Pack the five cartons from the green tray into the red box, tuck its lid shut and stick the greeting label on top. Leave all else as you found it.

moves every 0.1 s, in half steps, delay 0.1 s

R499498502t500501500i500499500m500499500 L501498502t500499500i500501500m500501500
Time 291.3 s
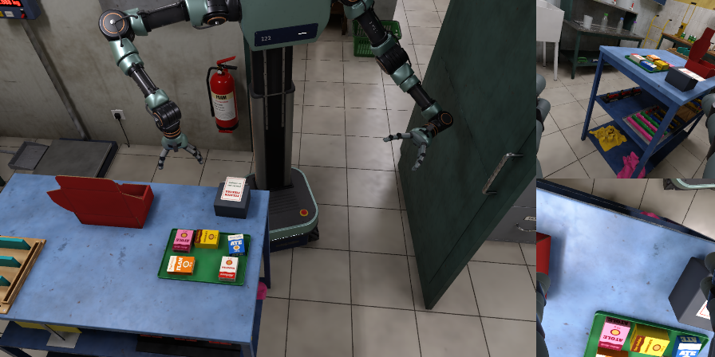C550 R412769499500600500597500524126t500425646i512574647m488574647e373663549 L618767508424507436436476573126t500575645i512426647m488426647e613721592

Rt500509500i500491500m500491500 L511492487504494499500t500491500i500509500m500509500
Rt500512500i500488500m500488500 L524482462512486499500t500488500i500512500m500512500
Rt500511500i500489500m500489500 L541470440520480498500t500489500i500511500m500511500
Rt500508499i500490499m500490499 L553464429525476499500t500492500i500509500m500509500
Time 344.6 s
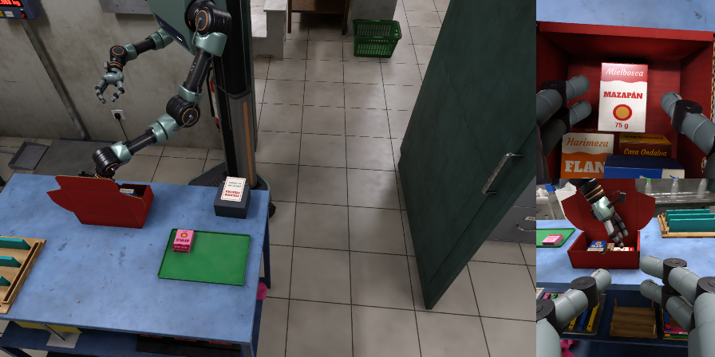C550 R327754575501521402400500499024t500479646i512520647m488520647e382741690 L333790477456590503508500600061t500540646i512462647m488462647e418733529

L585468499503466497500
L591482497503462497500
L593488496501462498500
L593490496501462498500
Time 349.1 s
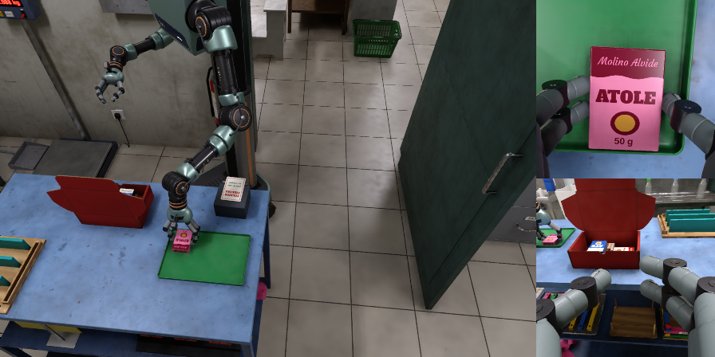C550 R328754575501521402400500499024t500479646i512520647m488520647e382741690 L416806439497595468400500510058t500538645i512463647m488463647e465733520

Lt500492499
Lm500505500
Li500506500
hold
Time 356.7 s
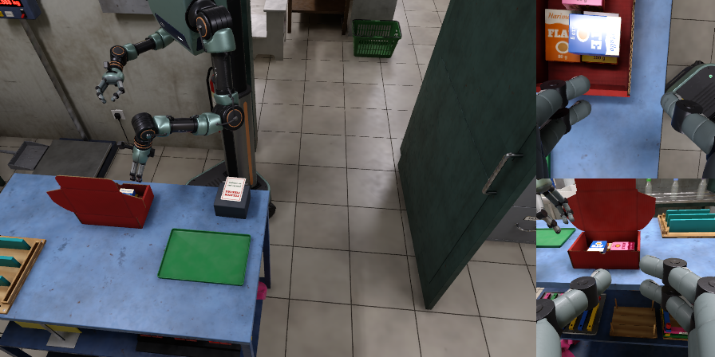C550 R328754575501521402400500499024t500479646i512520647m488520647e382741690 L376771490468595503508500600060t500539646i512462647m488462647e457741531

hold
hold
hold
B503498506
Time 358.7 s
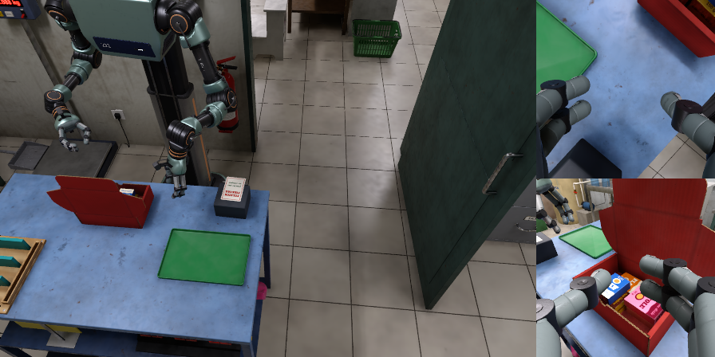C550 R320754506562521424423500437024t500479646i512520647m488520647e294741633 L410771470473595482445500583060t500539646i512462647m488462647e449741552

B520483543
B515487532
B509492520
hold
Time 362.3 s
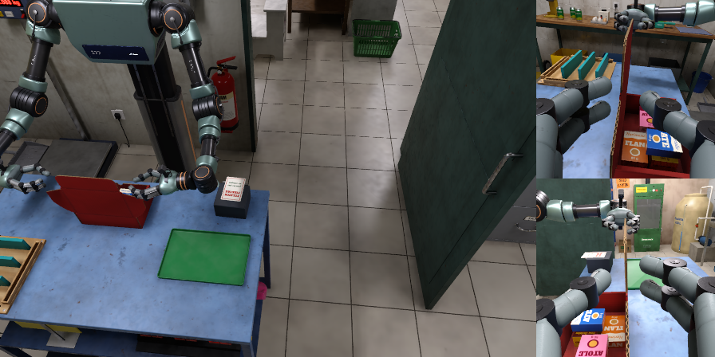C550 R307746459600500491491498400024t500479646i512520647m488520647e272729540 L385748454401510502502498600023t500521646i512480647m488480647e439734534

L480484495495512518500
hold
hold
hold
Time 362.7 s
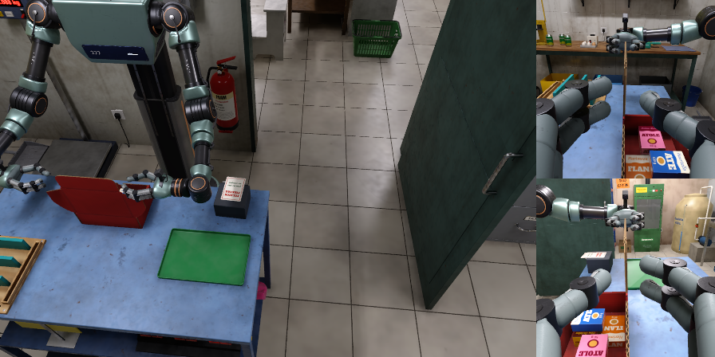C550 R307746460600500491491498400024t500479646i512520647m488520647e272729540 L382745453400500509509502600023t500521646i512480647m488480647e433730526

hold
hold
R501496504
R502496506
hold
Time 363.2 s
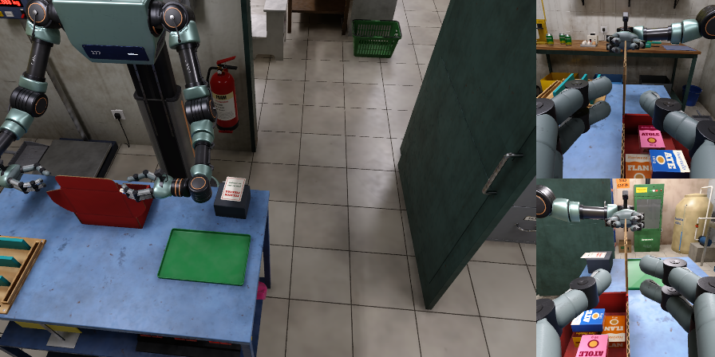C550 R308745460600500491491497400024t500479646i512520647m488520647e272729540 L382746453400500509509502600023t500521646i512480647m488480647e434730526

hold
hold
R519498501502500499500 L482498503
R539498497t500505500i500495500m500495500 L462498505502500499500t500495500i500505500m500505500
R549498496502500499500t500505499i500497499m500497499 L450498506t500496499i500503499m500503499
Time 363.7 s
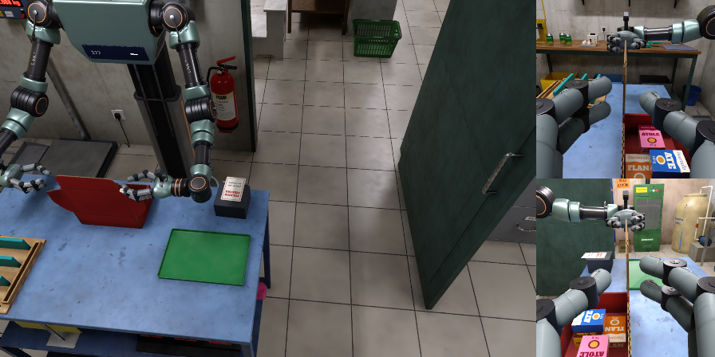C550 R309745460600500491491498400024t500479646i512520647m488520647e272730541 L381746453400500509509502600023t500521646i512480647m488480647e433731526

R549496496t500513495i500490497m500490497 L452498505t500487496i500510497m500510497
R546498499t500504499i500497499m500497499 L458498506t500497499i500503499m500503499
R537498500t500508497i500493498m500493498 L464498506t500492497i500507498m500507498
R521498502t500498502i500501501m500501501 L479498506t500504502i500498501m500498501
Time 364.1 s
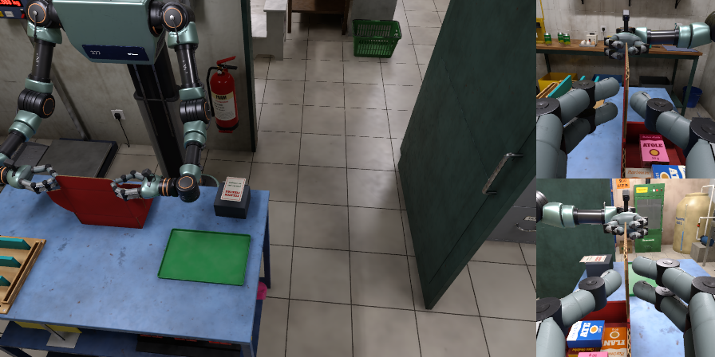C550 R318745459600500491491499400007t500489643i512513645m488513645e278732541 L371746454400500509509501600007t500512643i512487645m488487645e428733528

Rt500495503i500503502m500503502
Rt500494503 Li500496502m500497502
R501498502t500502501i500498501m500498501 Lt500498501i500502501m500502501
Rt500505500i500495500m500495500 Lt500496501m500504501
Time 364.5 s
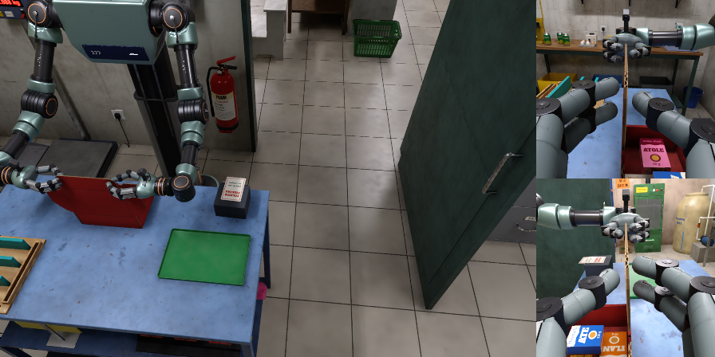C550 R321745459600500491491499400012t500485646i512514646m488514646e279733541 L368746454400500509509501600012t500515645i512486646m488486646e426733528

Rt500506500 L501498502t500495500i500505500m500505500
Rt500505500i500495500m500495500 Lt500495500i500505500m500505500
Rt500505500i500495500m500495500 Lt500494500i500505500m500506500
Rt500501500i500499500m500495500 Lt500499500i500505500m500505500
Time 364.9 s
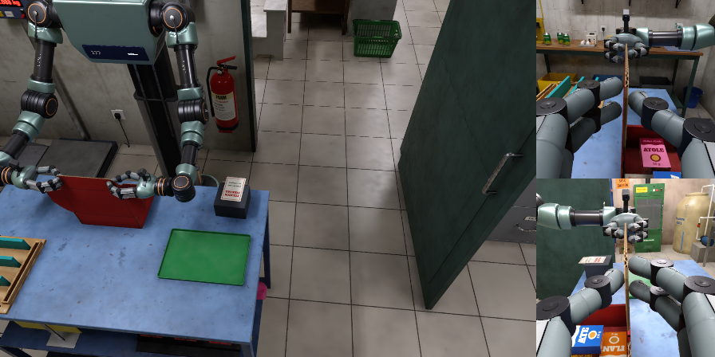C550 R321745459600500491491499400002t500491646i512510647m488510647e280733541 L368746454400500509509501600003t500510646i512490647m488490647e426733528

Rt500510495i500492496m500493496 Lt500495497i500504498m500504498
Rt500520488i500485492m500485492 Lt500484491i500511494m500511494
Rt500528482i500479489m500480488 Lt500475485i500518490m500517490
Rt500526483 Lt500473483i500520489m500520489
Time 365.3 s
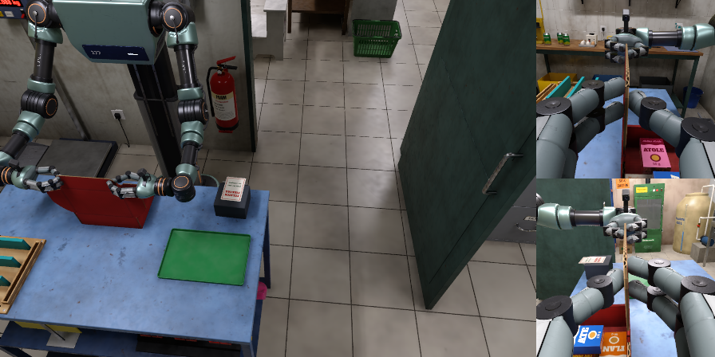C550 R321745458600500491491499400000t500493645i512508646m488508646e280733541 L368746454400500509509501600000t500509645i512493646m488493646e426733528

Rm500480489
R500498506492500500500 L502498506492500500500t500474484
R499498511482500501500 L503498510482500501500
R500498515470500502500 L504498513470500504500
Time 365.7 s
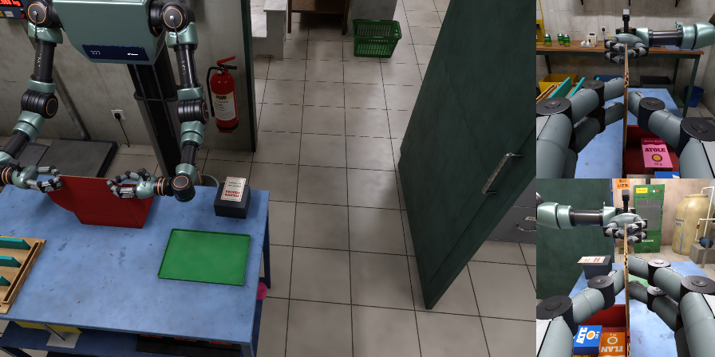C550 R321745459600500491491495401000t500494645i512508646m488507646e280733541 L368746454400500509509505600000t500507645i512493646m488494646e426733528

R501500516464500504500 L502500516464500504500
R501500516462500505500 L502500516461500503500
R500502515461500503500 L504502515459500503500
R500502515459500503500 L504502513459500503500
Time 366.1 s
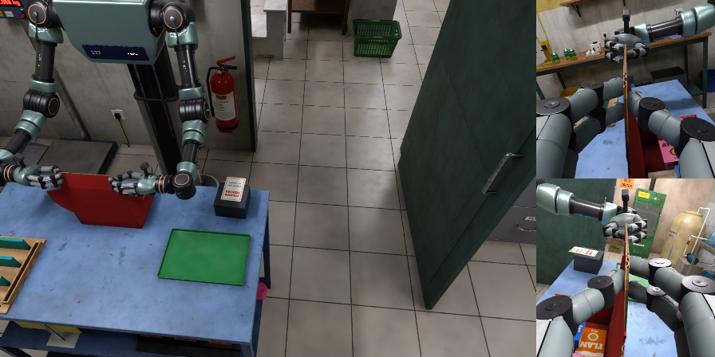C550 R322746462600500491491471405000t500494645i512508646m488507646e279735544 L368746457400500509508529595000t500507645i512492646m488494646e426735531

R500504515459500503500i500478488m500481490 L502504514461500503500
R500504515460500505500 L502504514461500503500i500522489m500517491
R500504515462498505500 L502506516459500503500
R501506516462498505500 L502506516459500503500
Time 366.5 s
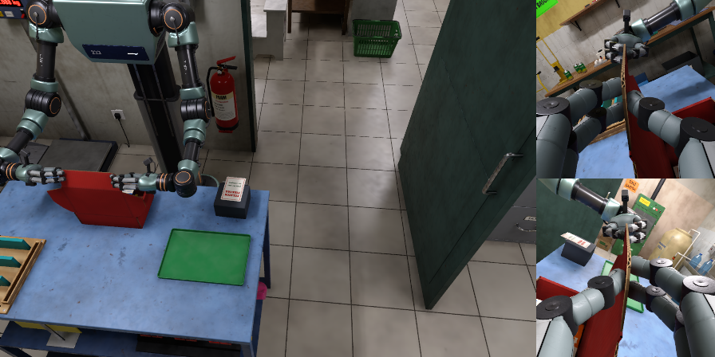C550 R322747464600500491492446416000t500494645i512509646m488506646e279736547 L369747460400500509507554584000t500507645i512492646m488495646e427737534

R499506519459500503500 L503506518461500503500
R499506519459500503500 L503508518461500503500
R499508519459500503500 L504508520459500503500
R499508519462500505500i500477488m500483491 L503510518459500503500
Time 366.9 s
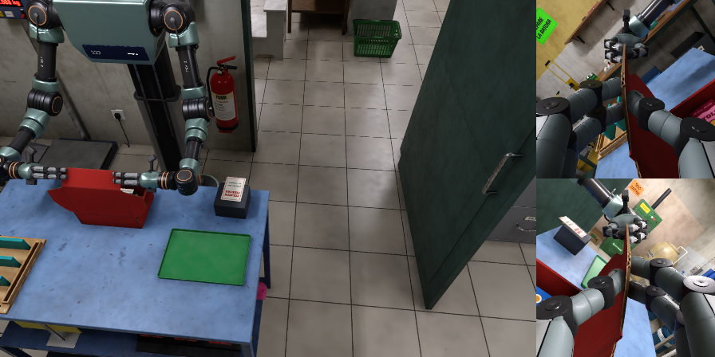C550 R322748468600500491494425434000t500493645i512509646m488506645e279738550 L369748463400500508505575566000t500507645i512492646m488495646e428738537

R501508518460500505500 L503510518459500503500
R501508516459500503500 L502510516461500503500
R501510516459500503500 L502510516461500503500
R500510515459500503500 L502512516459500503500
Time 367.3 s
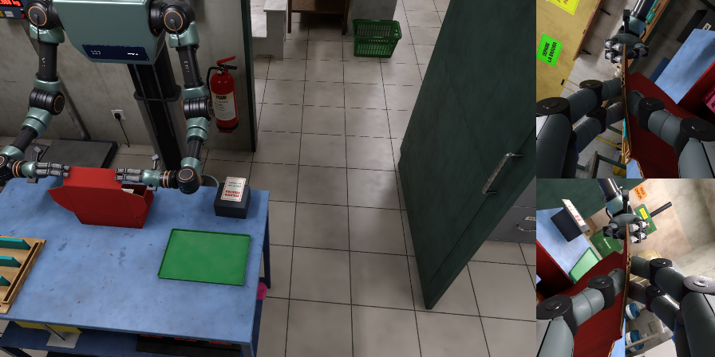C550 R323751471600500491496410457000t500494645i512509646m488506646e279739553 L369751466400500509503590543000t500507645i512492646m488495646e428740540

R500510515459500503500 L502512516459500503500
R500510515461500503500 L502512514461500503500t500475485i500523488
R499510513459500503500 L502512514459500503500
R499510513460500505500 L503512512459500503500
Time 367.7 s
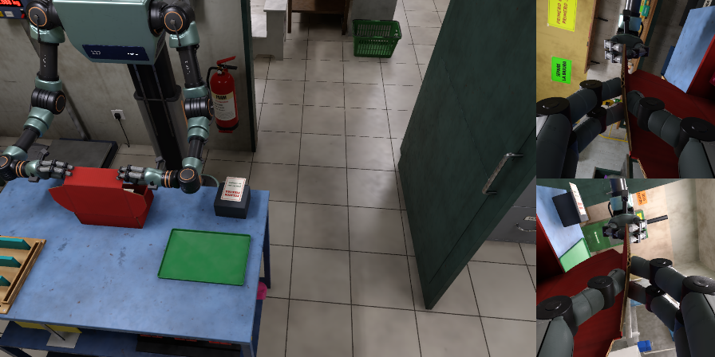C550 R323753473600499491498401483000t500493645i512509646m488506645e279740556 L369754469400500509501599517000t500507645i512492646m488495646e429741543

R499512511460500505500 L503514512459500503500
R499512511459500503500 L503514510461500503500
R500512508461500503500 L503514510461500503500
R500512508461500503500 L502514508461500503500
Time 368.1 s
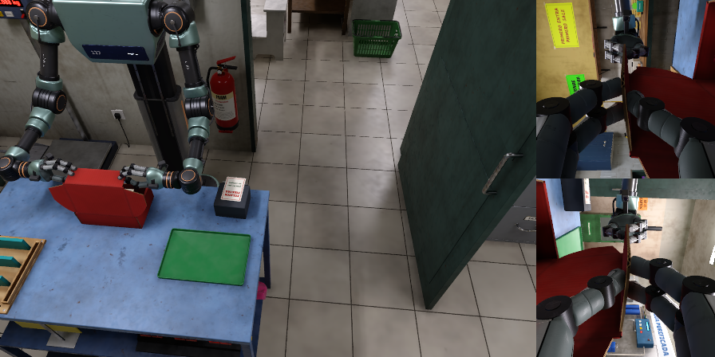C550 R323757475600500491501401511000t500493645i512509646m488506645e279741557 L370757470400500509499599489000t500507645i512492646m488495646e429741544

R500512506459500503500 L502516508459500503500
R500512506459500503500 L502516506459500503500
R499512504460500505500 L502514506459500503500
R499512504459500503500 L503514503461500503500
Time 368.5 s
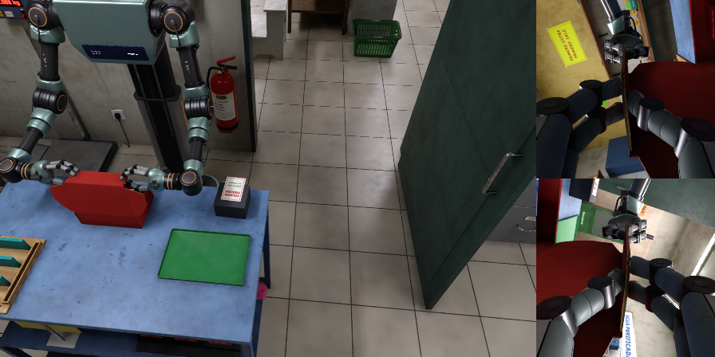C550 R323760476600500492503407538000t500493645i512509646m488506645e280741557 L370760471400500509496593462000t500507645i512492646m488495646e428742544

R499510502461500503500 L503514503461500503500
R499508502468500503500 L502512501465498502500
R498506501474502503500 L502508501473498501500
R499502502484502502500 L503504503484500501500
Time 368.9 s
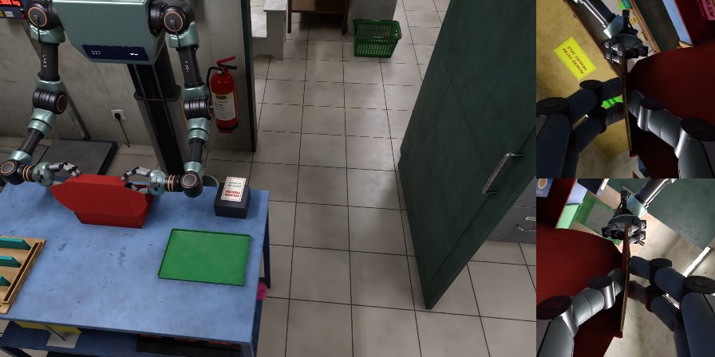C550 R323763476600500492505419559000t500493645i512509646m488506646e280741556 L370763471400500509495580441000t500507645i512492646m488495646e428741543

R499498502 Li500524487m500516492
R499496502498500501500
hold
R499494502502500499500t500520489i500482491m500487494 L502498501502500499500t500481490i500518491m500512494
R498492501510500499500t500507497i500493497m500496498 L502496501512500499500t500493497i500507497m500504498
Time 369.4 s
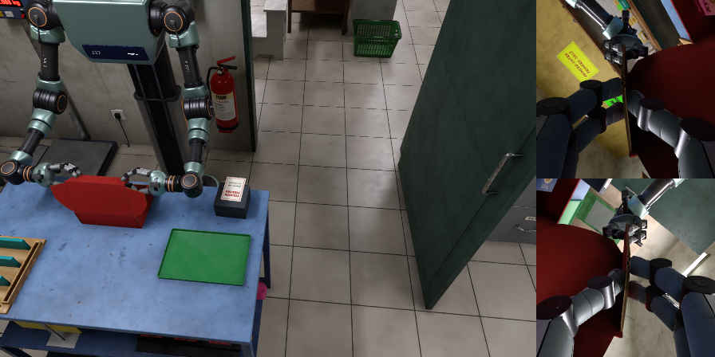C550 R323763476600500491506422563000t500493645i512509646m488506646e280741556 L370763472400500509494577437000t500507645i512492646m488495646e428741543

R498488501522500498500t500499500i500501500m500501500 L502492499522500498500t500501500i500499500m500499500
R499484498532500497500t500498500i500502500m500502500 L502488499532498497500t500502500i500498500m500498500
R501484498536500496500t500498499i500503500m500503500 L502486499536498496500t500503500i500498500m500497500
R501484498539500497500t500497499i500504500m500504500 L499486498541500497500t500504499i500497499m500497499
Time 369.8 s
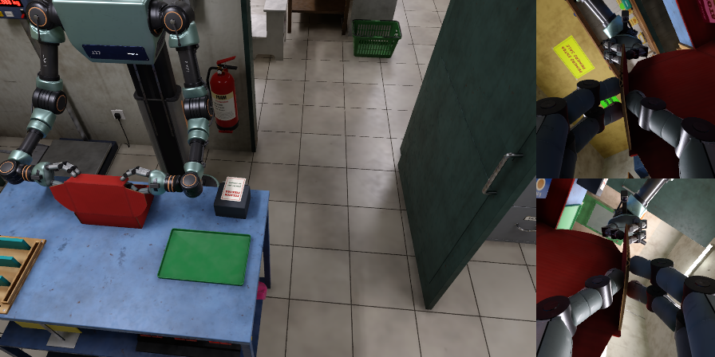C550 R323762476600500492504414551001t500491646i512511647m488507646e280741556 L370762471400500509495585448001t500509645i512488647m488492646e428741543

R499486498539500497500t500489500i500511500m500511501 L499486498541500497500t500510500i500491499m500488499
R499486498539500497500 L499484498541500497500t500510501i500491499m500487500
R499486498538500495500i500506500 L499484498539500497500i500492499m500490500
R499484498540500495500m500504500 L499484498539500497500m500497501
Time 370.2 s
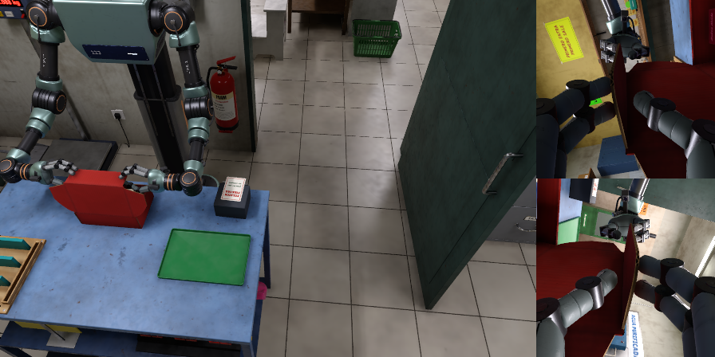C550 R323759475600500492502403526018t500482645i512520647m488516647e280740556 L370759470400500509498597474019t500517645i512480647m488483646e428741543

R499484498541500497500 L499484498539500497500
R501484498539500497500 L501484498539500497500i500502501
R502484499537500498500 L501484498539500497500i500503501m500501500
R500484500538500495500 L499484498538500495500i500504501
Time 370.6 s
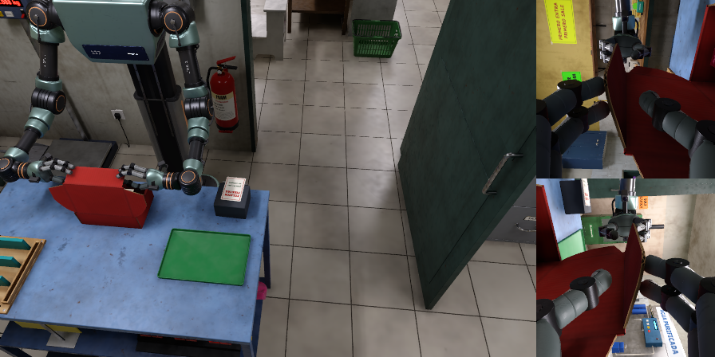C550 R323756474600500492500400498024t500479645i512522647m488520647e279740556 L370757469400500509500600502026t500520646i512476646m488479647e428741543

R498486501539500497500i500499500 L502484499538500495500i500503500
R490488501539502497500i500498500 L510486499538498495500
R480490502538504502500 L520490498538496493500
R466494505538506504500 L533494499537494490500
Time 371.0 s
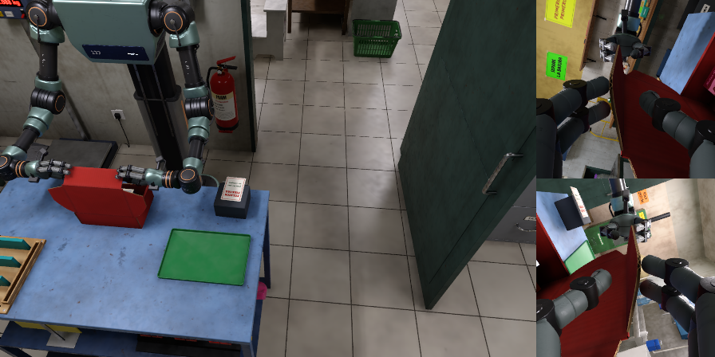C550 R322753473600500491498404471024t500479645i512521647m488520647e279740556 L370754469400501508503595530024t500520646i512479647m488479647e429741543

R458496506538506504500 L544496500537494490500
R455500504538506504500 L545498498536494488500
R457500502537506506500 L542500494536494488500
R461504494537506506500 L538504487536494488500
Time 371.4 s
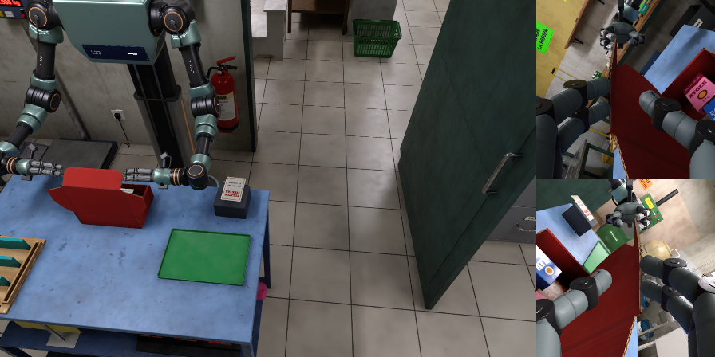C550 R314753474599506488498416445023t500479645i512520647m488520647e273739558 L378753468400507505508584554024t500520646i512479647m488479647e436740544

R466508489537506506500 L532508482536494488500
R469510486537508506500 L530512481536494488500
R468510484540508507500 L530512481536492488500
R467512487540506507500 L530510481536492488500
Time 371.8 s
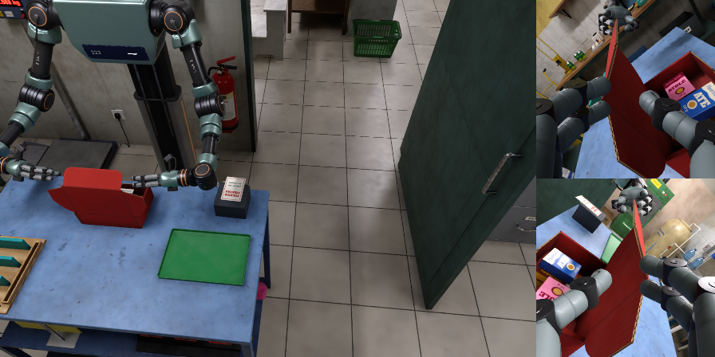C550 R306755471598514486499433425023t500479645i512520647m488520647e268737557 L385755464401514504512566574024t500521646i512480647m488479647e440738541

R467510487537506506500 L528510482536494488500
R470510488537506506500 L527510480536494488500
R469510486539508506500 L527512480538492487500
R471510485537508506500 L527510480536492488500
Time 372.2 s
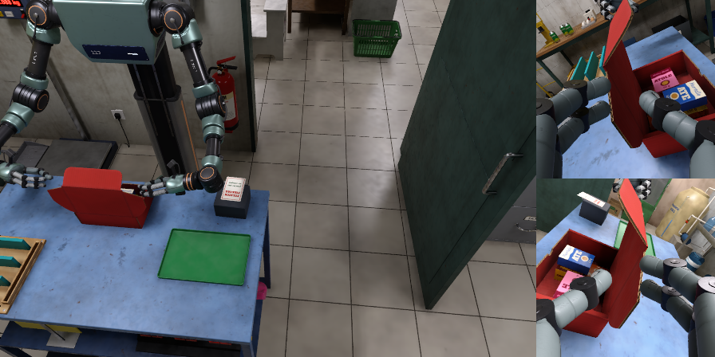C550 R300758468597522486497457410023t500479645i512520647m488520647e266733552 L391758460403522504513544589024t500521646i512480647m488479647e441735536

R473514485538506508500 L526512480535494486500
R487520483538506508500 L512520482535494486500
R501528483537506506500 L497528482536494488500
R510528485530506504500 L487528485530494489500
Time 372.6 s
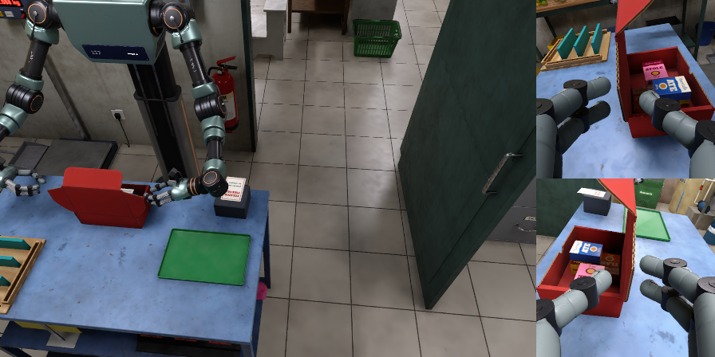C550 R294762464595530489494482402023t500479645i512520647m488520647e265729545 L396762455405530506511518598024t500521646i512480647m488479647e441731530

R511522487524504504500 L487522489523496491500
R507512494513502502500 L491514498513498494500
hold
hold
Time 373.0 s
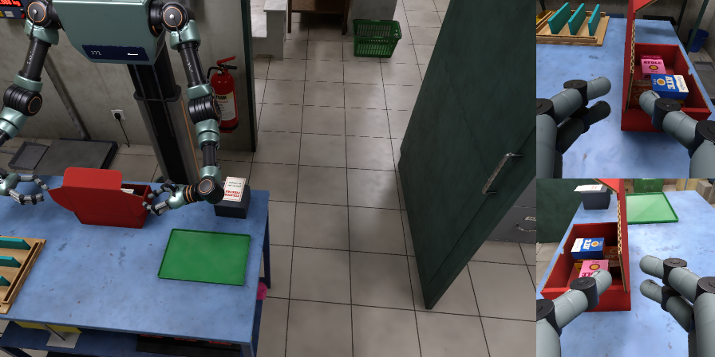C550 R296767461594534492491500400023t500479645i512520647m488520647e268726539 L394767452406534508509500600024t500521646i512480647m488479647e437728524

L501496504
R503498503t500504500i500496500m500496500 L499496502t500497500i500504500m500504500
R520498505t500505499i500495499m500495499 L481498505t500496499i500503499m500503499
R541498505t500502500i500497500m500497500 L462498511t500489496i500508497m500508497
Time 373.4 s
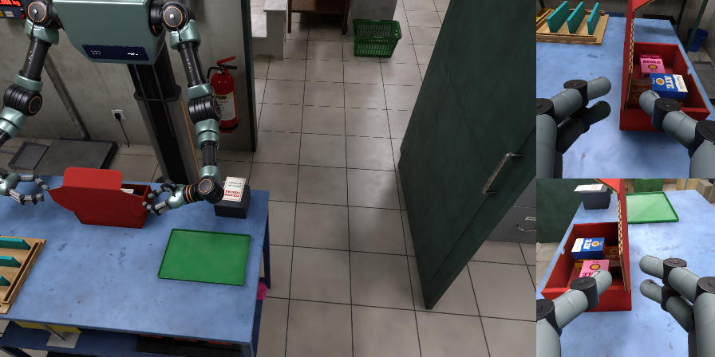C550 R296767462594534492491500400022t500480645i512519647m488519647e268726539 L394767453406534508509500600023t500520646i512480647m488480647e437728525

R549498505t500506498i500495498m500495498 L451498512t500497499i500502499m500502499
R546498501t500512495i500490496m500490496 L455496509t500493498i500506499m500505499
R527498501t500499501i500500501m500501501 L473498506t500502501i500498501m500498501
R511498501i500504502 L488498503t500497499i500502500m500502500
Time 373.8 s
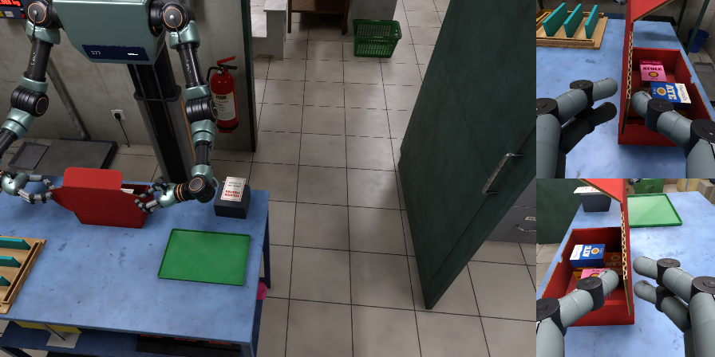C550 R305767462594534492491500400007t500488643i512512645m488512645e272730541 L385767454406534508509500600010t500513644i512486645m488485645e433731527

Rm500505502 Lt500505502i500497502m500498502
Rt500502501i500497501m500497501 Lt500500502i500502501m500501501
Rt500505500i500495500m500495500 Lt500499502i500503501m500503501
Rt500505500i500494500m500495500 Lt500496500i500505500m500504500
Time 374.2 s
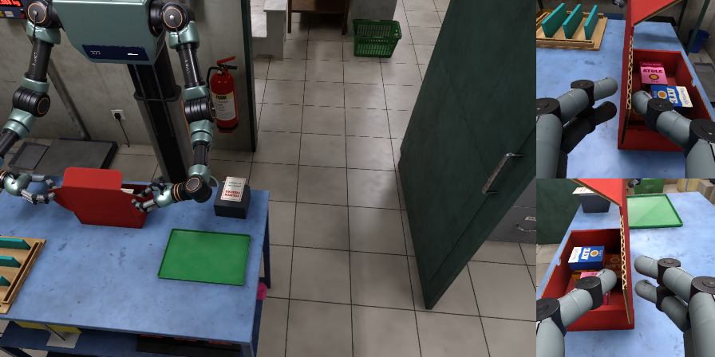C550 R306767461594534492491500400014t500484646i512515647m488515647e273731542 L384767454406534509509500600012t500514645i512485647m488485646e433731527

Rt500505500i500494500m500494500 Lt500495500i500505500m500505500
Rt500505500i500494500m500495500 Lt500495500i500505500m500505500
Rt500505500i500494500m500494500 Lt500495500i500505500m500505500
R501498504500502500500t500505498i500496498m500496498 L501498504500498500500t500501500i500505500m500505500
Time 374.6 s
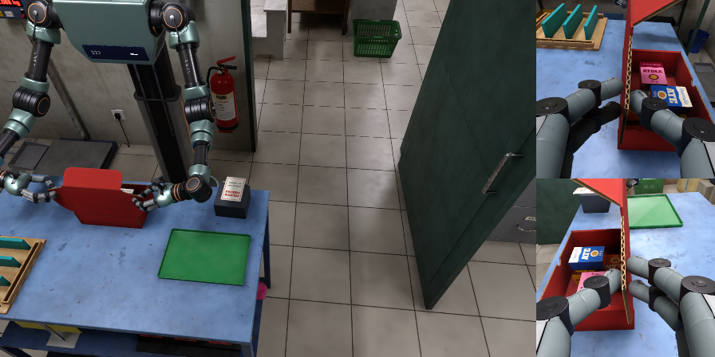C550 R306767462594534492491500400001t500490646i512508647m488509647e273731542 L384767454406534509509500600002t500509646i512491647m488490647e433731527

R504498505501510502500t500515492i500488494m500488494 L500498506500490500500t500494497i500504498m500504498
R505498509501518502500t500524485i500481489m500481489 L499500511500482500500t500483491i500511494m500511494
R504498515500528500500t500526483i500479488m500479488 L499500517500472500500t500473484i500518490m500518490
R505500519499534498500t500526484m500478489 L498498521498466501500t500473483i500519489m500520489
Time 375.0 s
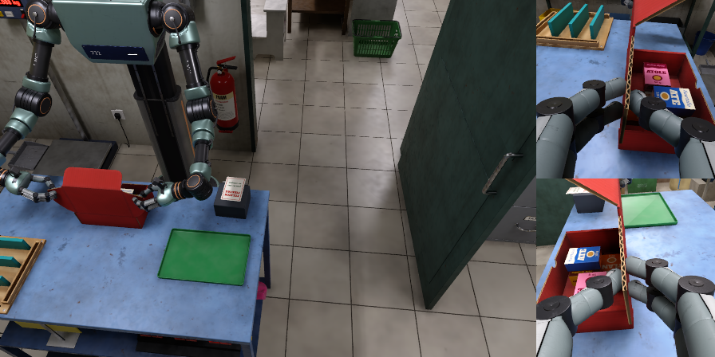C550 R306767462593535486485500401000t500492645i512506646m488507647e272733546 L384767454406534503503500600000t500508645i512493646m488492646e434734532

R506498521500536500500i500479489 L498498521498464501500i500520489m500521489
R508498521500538500500m500478488 L496498522500462500500t500475485
R510498520500538500500t500525485m500477488 L493498521501462502500
R514500521499538498500 L490500524501462502500
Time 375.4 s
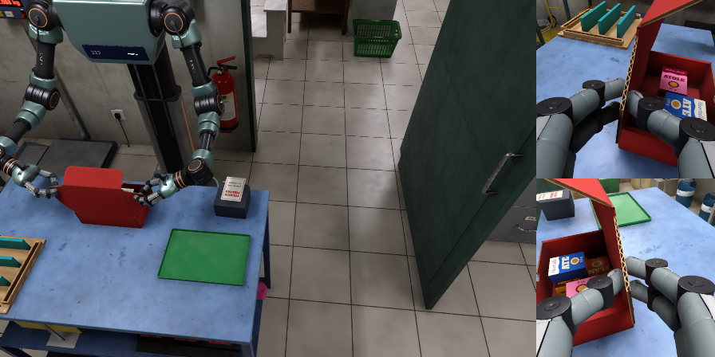C550 R307767465586535463461500408000t500493644i512506646m488508647e271740565 L383767457409535479478500598000t500506644i512494646m488491646e438742549

R522500527499538498500 L483500530501462502500
R528500532499536498500t500519489i500484492m500482491 L477500538501464502500t500481490i500515493m500517492
R536498531504528493500t500507497i500494498m500494498 L472498539506472507500t500494497i500506498m500506498
R537496529511516487500t500499500i500499500m500501500 L469496536513484511500t500501500i500501500m500499500
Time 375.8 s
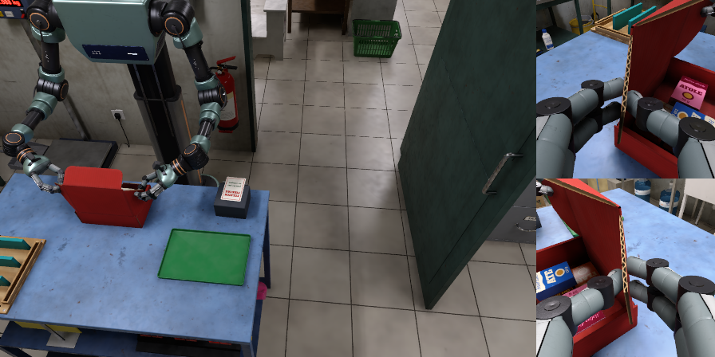C550 R309767469574535442438500422000t500493644i512507646m488508647e273744583 L382768462417535456453500588000t500506644i512492646m488492646e438745568

R538496524517504481500t500498500i500501500m500503501 L467496530519496515500t500502499i500499499m500497500
R535496521521498477500t500502498i500498499m500501500 L470496527524502518500t500498499i500502500m500499500
R535492519522494475500t500502499i500497499m500501500 L472492525525506522500t500498499i500503499m500499500
R534490517522492475500t500497498i500500498m500504498 L471490523526508524500t500503499i500500499m500496500
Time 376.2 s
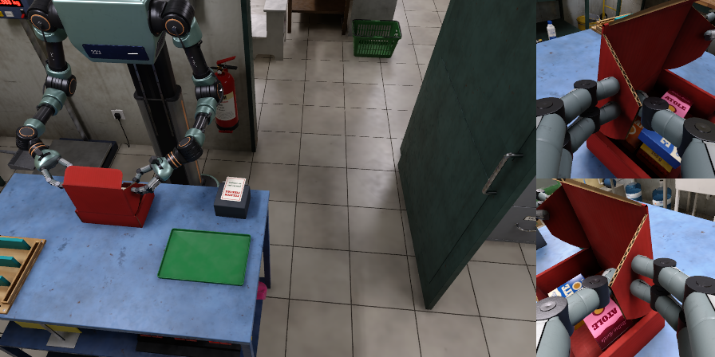C550 R315767474573532440433516427008t500488646i512514648m488512648e278745589 L377767469418532453447485583007t500511646i512485647m488488647e434747575

R530492512520490476500t500488498i500507497m500511497 L471492516524508520500t500513498i500493498m500488498
R524494504515492481500t500487497i500506497m500510497 L477494509519508515500t500513497i500495497m500488498
R515496500509494489500t500488498m500508499 L487498504511506509500t500512497m500492499
Rt500496500m500502500 Lt500503500m500498500
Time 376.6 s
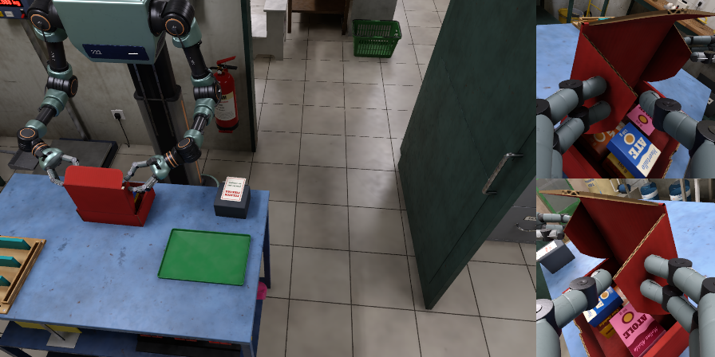C550 R320765477579527446439535429029t500477645i512525646m488522646e279746588 L372766472412527460453465581030t500523645i512475647m488477646e432747574

Rt500501501m500499501 Lt500499501m500502500
Rt500503501 L498498501i500502500
Lt500498501
Rt500499501i500502501 L498498501500504500500i500503500
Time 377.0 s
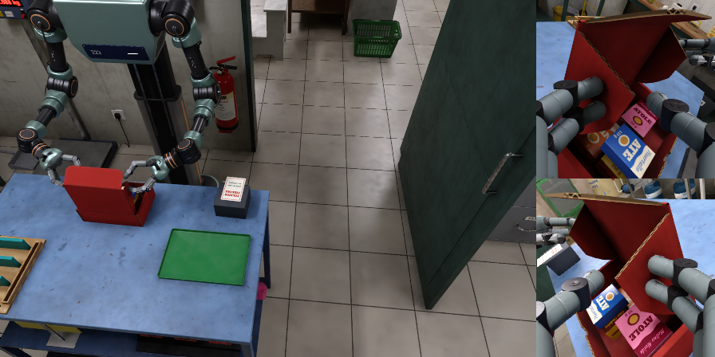C550 R321765477580527447441538429035t500474645i512527645m488524646e280746587 L372766472412526462454462580035t500526645i512473645m488476646e432747573

R501500498504492493500t500504499i500498500m500496499 L500498500506510507500
R499500498508486483500t500506499i500496500m500495499 L502498499513516515500i500504501
R497498497512482476500t500499500i500497501m500502500 L503498497517520522500i500505501
R497498497515482473500i500499502 L505498495520520526500t500501500m500499501
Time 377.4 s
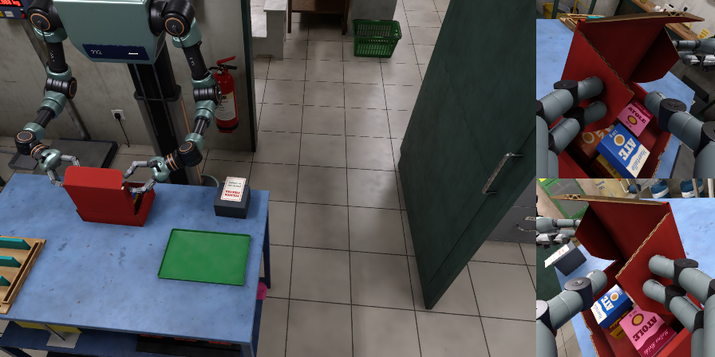C550 R321765477584524451446543428030t500477645i512527645m488521646e279746584 L372765472408524467460457581033t500525646i512474646m488476646e433747570

R495496497517482470500m500505501 L505496496522518527500
R496496499517482470500t500496500i500502501m500504500 L506496498522518527500t500502500i500501500m500498500
R494494502515482471500m500503500 L506494500522516527500m500499500
R494494502514484469500i500503500 L508494498522516527500t500502500i500499500m500498500
